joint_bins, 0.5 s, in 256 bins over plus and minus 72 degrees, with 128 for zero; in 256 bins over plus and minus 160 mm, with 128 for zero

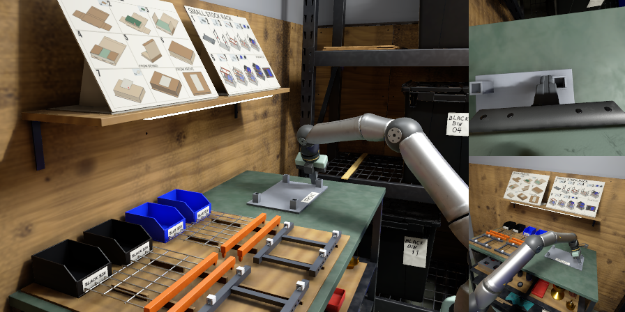R joints 33 42 10 63 -36 65 77, 607 -411 873, 1 -50 -87, -100 1 -2, 0. Torso joints 308. Base. Camera 177 1080 1319, 45 -86 -22, -89 -46 0

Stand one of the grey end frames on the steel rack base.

128 122 125 138 129 128 137 0 128 128 128 128
